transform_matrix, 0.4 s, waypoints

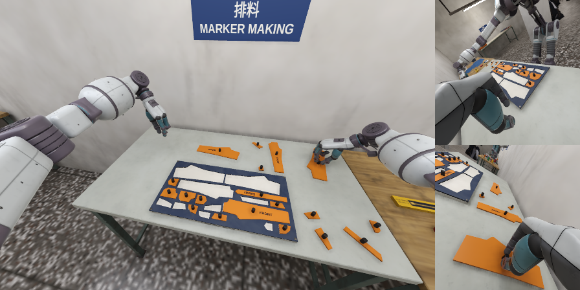R 892 -412 30, 3 7 -100, 41 91 8, 1, tips 22 41 153, 24 71 155, 8 54 91. L 785 424 175, -4 -6 -100, 43 90 -7, 13, tips 21 -35 154, 23 -81 155, 9 -54 92. Base. Camera 220 17 603, 76 15 -63, 20 -98 0
right matrix: -0.910 0.413 0.035 0.892 0.415 0.907 0.072 -0.412 -0.002 0.080 -0.997 0.030; gripper: 0.001; thumb: 0.022 0.041 0.153; index: 0.024 0.071 0.155; middle: 0.008 0.054 0.091
left matrix: -0.904 0.427 -0.037 0.785 0.428 0.901 -0.065 0.424 0.006 -0.074 -0.997 0.175; gripper: 0.013; thumb: 0.021 -0.035 0.154; index: 0.023 -0.081 0.155; middle: 0.009 -0.054 0.092
base: 0.000 0.000 0.000

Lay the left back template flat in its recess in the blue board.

right matrix: -0.910 0.413 0.035 0.892 0.414 0.907 0.072 -0.410 -0.002 0.080 -0.997 0.035; gripper: 0.000; thumb: 0.021 0.049 0.152; index: 0.025 0.064 0.153; middle: 0.008 0.054 0.086
left matrix: -0.904 0.427 -0.037 0.785 0.428 0.901 -0.065 0.424 0.006 -0.074 -0.997 0.174; middle: 0.008 -0.054 0.092
